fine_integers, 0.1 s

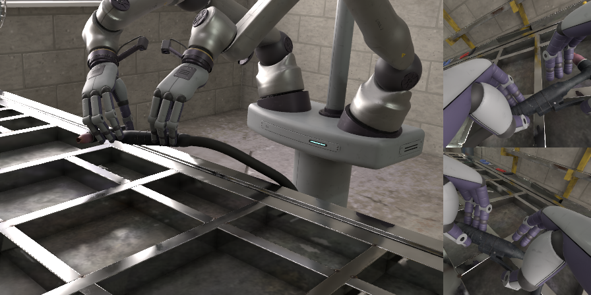R 680 -2 125, -16 38 -91, 81 58 10, 58, tips 16 15 137, 26 89 138, 5 88 138, -15 89 134. L 640 81 129, 17 -8 -98, -85 -51 -10, 21, tips 16 -28 137, 24 -65 138, 5 -65 138, -13 -65 133. Camera 1239 919 437, -64 -71 -30, -75 66 5
67994,-168,12455,-12522,-24890,-3939,5782,1618,1452,13670,2595,8935,13824,550,8833,13770,-1518,8877,13379,64007,8090,12899,-27043,15510,-2959,2091,1593,-2779,13657,2368,-6524,13777,550,-6517,13788,-1302,-6477,13306

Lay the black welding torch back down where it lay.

68196,-684,13719,-12526,-24891,-3948,7016,1623,840,13668,2605,9417,13757,550,9454,13765,-1614,9472,13382,63997,8090,13006,-27022,15564,-2985,644,1723,-6168,12464,2270,-4741,13064,550,-5358,13221,-1295,-6194,13178
